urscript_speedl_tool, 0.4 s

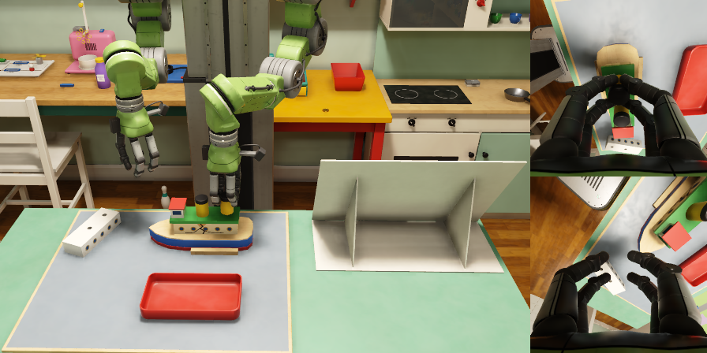R -300 628 1076, 0 100 0, 65 0 -76, 25, tips 18 -20 146, 18 20 147, -18 20 147, -18 -21 147. L -92 678 1008, -1 100 0, -13 0 -99, 0, tips 19 8 146, 18 -8 146, -18 -8 146, -18 8 146. Base. Camera 1585, 0 52 85, 100 0 0

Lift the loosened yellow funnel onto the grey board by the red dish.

speedl(in_tool([0.000, 0.000, 0.000, 0.00, 0.00, 0.00]), a=5) # right
rq_move(204) # right
set_thumb([0.000, 0.000, 0.000]) # right
set_index([0.000, 0.000, 0.000]) # right
set_middle([0.000, 0.000, 0.000]) # right
set_ring([0.000, 0.000, 0.000]) # right
speedl(in_tool([-0.001, 0.000, -0.001, -0.01, 0.00, -2.00]), a=5) # left
rq_move(255) # left
set_thumb([0.000, 0.000, 0.000]) # left
set_index([0.000, 0.000, 0.000]) # left
set_middle([0.000, 0.000, 0.000]) # left
set_ring([0.000, 0.000, 0.000]) # left
set_base([0.000, 0.000, 0.000])
